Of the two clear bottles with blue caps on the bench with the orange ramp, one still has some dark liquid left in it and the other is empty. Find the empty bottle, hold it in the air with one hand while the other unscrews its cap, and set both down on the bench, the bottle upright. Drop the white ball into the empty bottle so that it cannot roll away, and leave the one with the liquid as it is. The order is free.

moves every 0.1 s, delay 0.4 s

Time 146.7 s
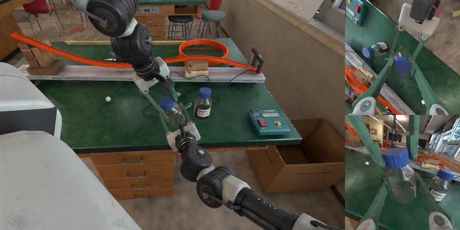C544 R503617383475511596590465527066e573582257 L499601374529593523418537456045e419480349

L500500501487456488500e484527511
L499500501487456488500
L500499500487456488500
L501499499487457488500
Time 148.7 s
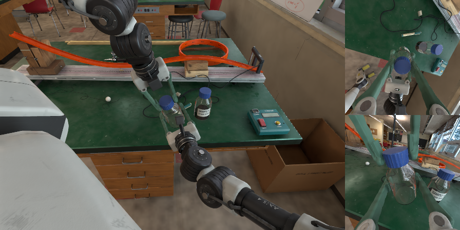C544 R503617383475511596590465528066e573582257 L499600374529593524582463544045e410495354

L500500500487457488500
L501500500486457489500
L501500500486457489500
L501500500487457488500
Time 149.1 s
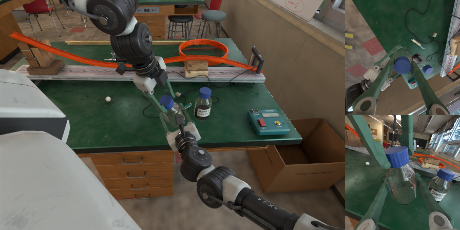C544 R503617383475511596589465528066e573582257 L498600374529593524529468590045e409497355

L500500500487457488500e497507501
L500500500489465491518e497510503
L500500500495483496500
L501500500499496499500
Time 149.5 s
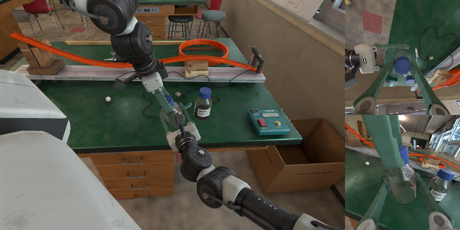C544 R503617383475511596590465528066e573583257 L499600374529593523462489592045e409498355

hold
hold
hold
L499501500503508502500
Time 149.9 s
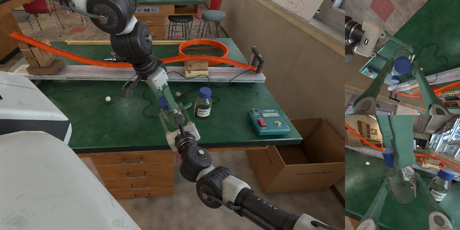C544 R502617382475511596589465528066e573582257 L499600374529593523435501576063e408500356

L500500500508525506500
L500500500512538510500
L500500500513542511500e500499500
L500500500513543511500
L500500500513543511500
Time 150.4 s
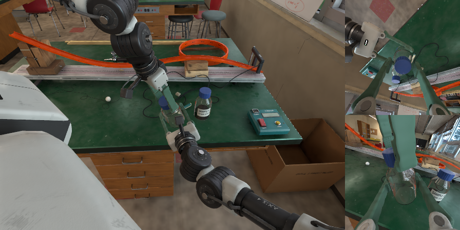C544 R502617383475511596589465528066e573582257 L499600374529593524443497582063e408500356

L500499500513542511500
L500499499513542511500
L500500499513542511500
L500500500513542511500e500499500
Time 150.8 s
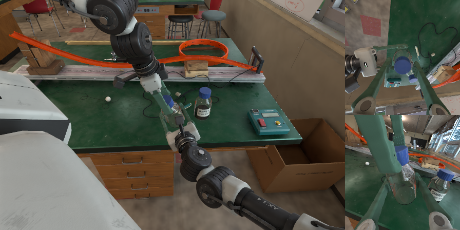C544 R502617383475511596589465528066e573582257 L499600374529593523506474596063e409499356

L500500500514543511500
L499500500513543511500
L500500500513542511500
L500500500513542510500
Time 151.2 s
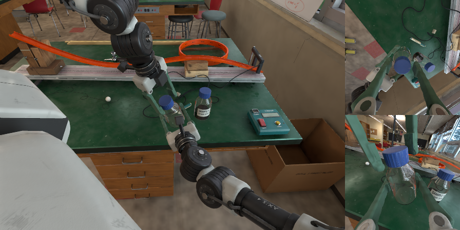C544 R502617383475511596590465528066e573582257 L499600374528593523566463566063e410497355

L500500500513543510500
L500500500513542511500e500499500
L500500500514542511500
L500500500513541511500
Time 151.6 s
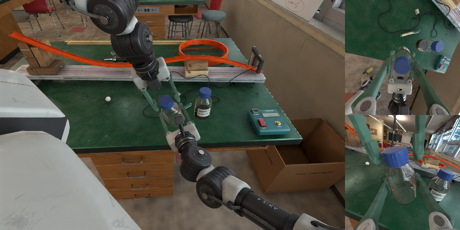C544 R502617383475511596590465528066e573582257 L499600374528593524595470503063e410495355

L500500499508528507500
L500499499503511502500
hold
hold
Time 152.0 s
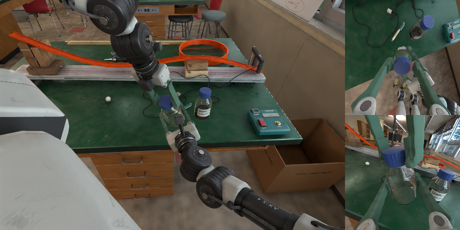C544 R502617383475511596590465528066e573582257 L499600374529593524579491440063e411494354

L500500500500500500460
L501500500500500500460
L500500500500499500460
L500500500500500500460
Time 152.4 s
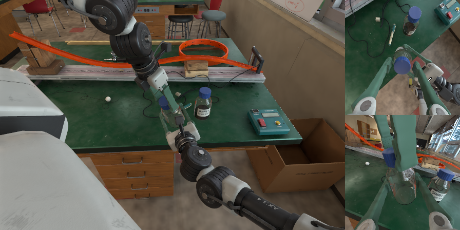C544 R502617383475511596589465528066e573582257 L499600374529593524568498426063e410495354

L500500500500500500490
L500500500500500500490
L500500499500499500490
L500500499495485496500
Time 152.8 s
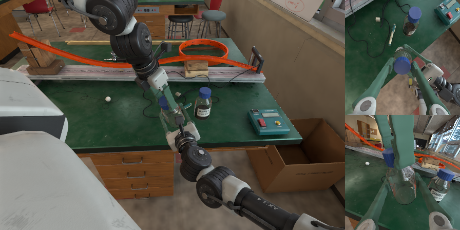C544 R502617382475511596589465528066e573582257 L499600374529593524568498427046e410494354

L500499499490468492500
L500499500487460490500
L500499499487458489500
L500499499487457489500
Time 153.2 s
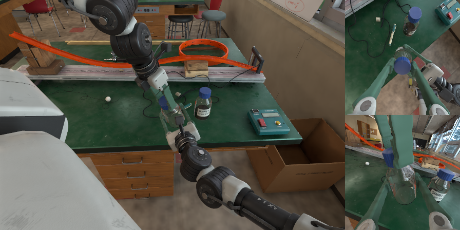C544 R502617382475511596589465528066e573582257 L499600374529593524570496429045e410495354

L500499499487457489500e497506502
L500499499487458489500
L500499500487458488500
L500498500487457488500
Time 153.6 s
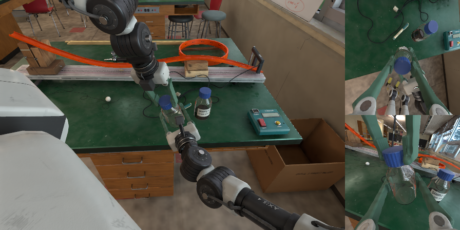C544 R502617382475511596589465528066e573582256 L498600374529593524595474485045e410495354

L500498499487457489500
L500498499487458489500
L501498499487458488500
L500498500487457488500
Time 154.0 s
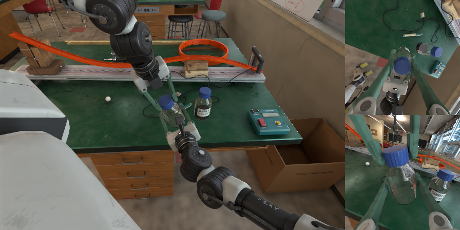C544 R502617382475511596589465528066e573582256 L498600374529593524578463551045e409497355

L500498500487457489500
L500497499487458489500e496505501
L500497499487458489500
L500498499487457489500
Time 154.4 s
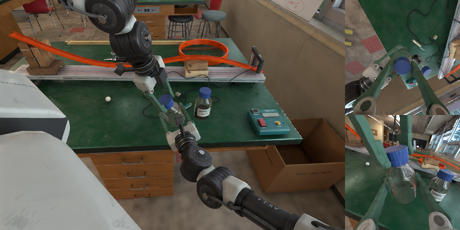C544 R502616382475511596589465528066e573582257 L498600373529593523523470592045e408498355

L500498500489463490500
L500499500494480494500
L500500500498494498500
hold
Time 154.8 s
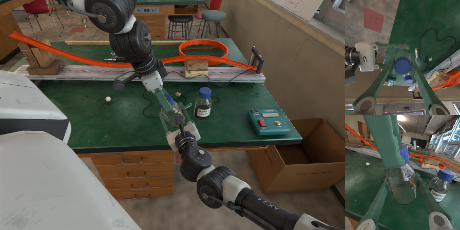C544 R503617383475511596590465528066e573583256 L498599373529593523457491590045e408499356

hold
L497491497
L493482497
L485482504501505502500
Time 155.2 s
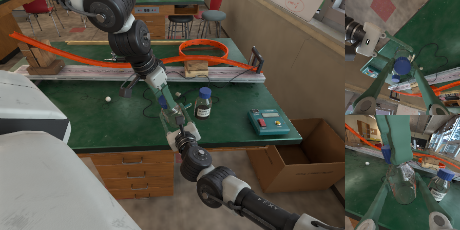C544 R503617383475511596590465528066e573583257 L498599373529593523435502576045e407500356

R501499500500500500500 L476488513501510505500
R504500503498500503500 L470498524501516508500
R507501506495500506500 L468506532502521510500e490503495
R508505507492500509500 L467511536502524511500e500488494
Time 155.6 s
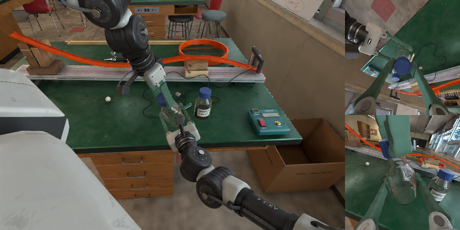C544 R502617383475511596590465528066e573583257 L496594373530593523436501577045e402500353

R508508506491500511500 L466511537502526512500e509475494
R506511504491500512500 L464510538502527511500e515475496
R503514501490500512500 L463511539501527510500
R501517500491500510500 L462512540500528510500
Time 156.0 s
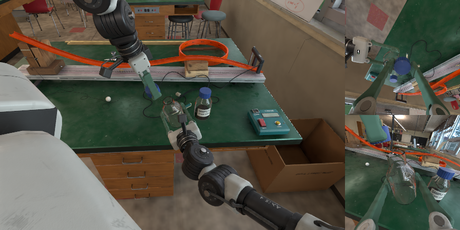C544 R504618384474514595592472529066e575582256 L483594384524595517460494591045e397500350

R500515500494500507500 L462513541500529510500
R500512500 L463517540499530509500
R500509500499500501500 L467528535498531509500
R500508500 L474539527498529508500
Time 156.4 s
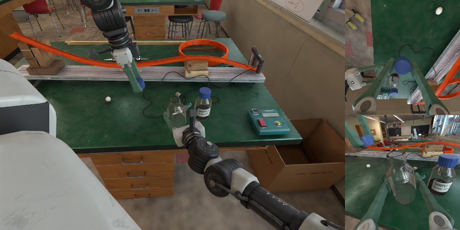C544 R506623386471523593595494532066e574585255 L467599402515598510501490599045e404493351

R500507500 L486548515498521505500
R499504500 L495551505499512503500
L499546500
L500538499501501500500
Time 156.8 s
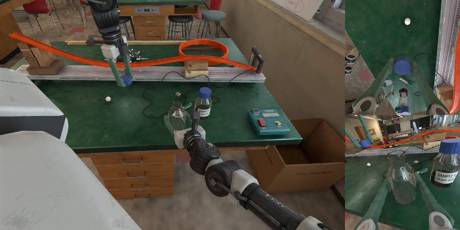C544 R506628386469525592595500532066e572586255 L452609418504600502547497588045e419496358

L500531498
L501524499
L501516500
L500510500
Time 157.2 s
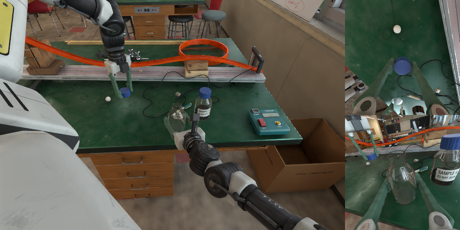C544 R506630386469525592595500532066e572587254 L449630421500600499560501580045e425508364

L500507499
L500505499
L500503500
hold
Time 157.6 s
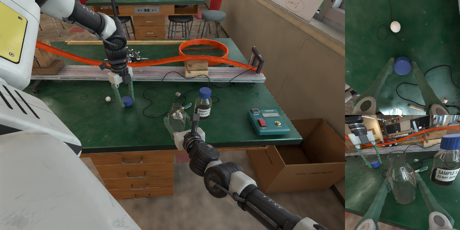C544 R506630386469525592595500532066e572587254 L449639421500600500560500580045e426513366

hold
L500500499500500500519
hold
L500500500
